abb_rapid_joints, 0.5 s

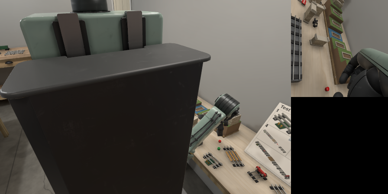R joints 97 21 114 25 -103 -48, 101 -550 124, -14 -17 -98, 77 -64 1, 11, tips 22 35 128, 24 77 130, 8 53 89, -14 48 80. Torso joints 634. Base. Camera -310 58 692, 78 -38 -50, -44 -90 -1
MoveAbsJ [96.9,21.5,114.4,25.0,-103.0,-48.1], vmax, fine, tool0;
g_MoveTo 10.9;
Set_thumb [22.5,35.0,128.5];
Set_index [23.7,77.5,130.4];
Set_middle [7.8,52.5,89.3];
Set_ring [-13.5,48.1,79.9];
Set_torso [633.7];
Set_base [0.0,0.0,0.0];

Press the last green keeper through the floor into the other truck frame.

MoveAbsJ [99.9,20.0,106.0,30.5,-96.3,-67.7], vmax, fine, tool0;
g_MoveTo 10.6;
Set_thumb [22.6,35.0,128.6];
Set_index [23.7,77.6,130.3];
Set_middle [7.7,52.5,89.4];
Set_ring [-13.5,48.1,80.0];
